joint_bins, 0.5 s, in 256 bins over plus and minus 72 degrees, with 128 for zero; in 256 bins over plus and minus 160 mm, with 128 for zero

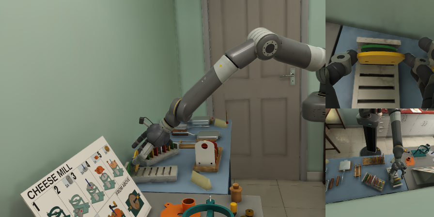R joints -57 64 -22 72 151 -7 -34, 730 541 940, 67 27 -69, 45 -89 9, 78, tips 0 -50 175, 30 73 178, 0 51 178, -30 73 178. Torso joints 838. Base. Camera -89 1503 1395, 56 -80 -20, -83 -56 -8

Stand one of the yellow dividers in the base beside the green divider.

127 130 127 127 124 128 133 105 128 128 128 128 128 128 128 128 128 128 128 128 128 128 128 128
